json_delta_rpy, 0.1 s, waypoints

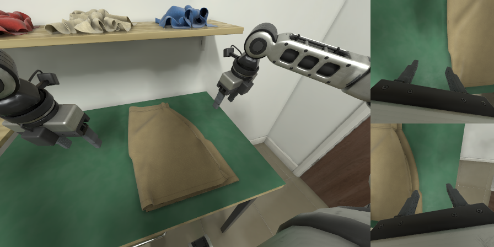R 454 -315 947, 30 7 -95, 24 -97 0, 67. L 425 129 948, 22 -9 -97, -36 -93 0, 68. Base. Head -22 42. Camera 118 -31 1217, 69 -28 -67, -37 -93 0

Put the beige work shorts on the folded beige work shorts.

{"right": {"position": {"x": -0.9, "y": 11.1, "z": -5.0}, "rotation": {"roll": -0.2, "pitch": 0.7, "yaw": 8.5}}, "left": {"position": {"x": 5.6, "y": -13.0, "z": -5.0}, "rotation": {"roll": -0.2, "pitch": 1.1, "yaw": -7.5}, "grip": 0.59}, "head": {"pan": 0.2, "tilt": 0.1}}
